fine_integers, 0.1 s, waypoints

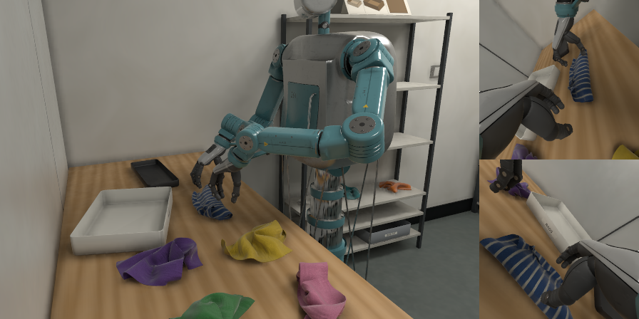R 434 -95 79, 0 0 -100, 100 5 0, 64, tips 15 7 124, 21 86 126, 4 87 125. L 452 131 112, 0 0 -100, -50 87 0, 33, tips 15 -23 124, 21 -71 126, 4 -71 125. Base. Camera 800 1097 532, -36 -89 -29, -92 38 -2
43437,-9475,7948,-21615,-22769,55,6428,1511,716,12423,2132,8630,12555,375,8658,12524,45193,13130,11218,8067,-30320,10,3339,1466,-2265,12441,2101,-7114,12551,419,-7096,12533,0,0,0

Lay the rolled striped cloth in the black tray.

42952,-8809,6658,-22347,-22150,13,6368,1511,894,12424,2128,8639,12555,374,8621,12522,45260,13029,11219,8066,-30321,14,3270,1492,-2316,12445,2098,-7121,12548,422,-7060,12527,30,-34,0
